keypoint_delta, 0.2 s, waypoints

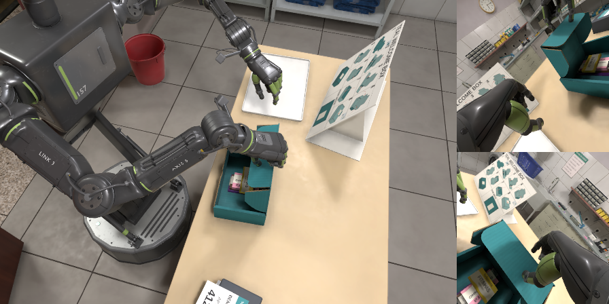R 111 738 466, 15 99 2, 97 -15 19, 28, tips 15 17 124, 15 76 125, 6 44 75, -10 40 66, -21 39 59. L 132 815 750, 21 95 -23, -66 31 68, 27, tips 15 -18 124, 15 -75 125, 6 -43 74, -10 -40 66, -21 -39 59. Base. Camera 1759, 0 83 55, 100 0 0

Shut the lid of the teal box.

R430535506568489514512491502t501515498i501486498m500500495r500500496l500500497 L500501501496501503502498497t500501500i500500500m500500500r500500500l501500500 B500500500
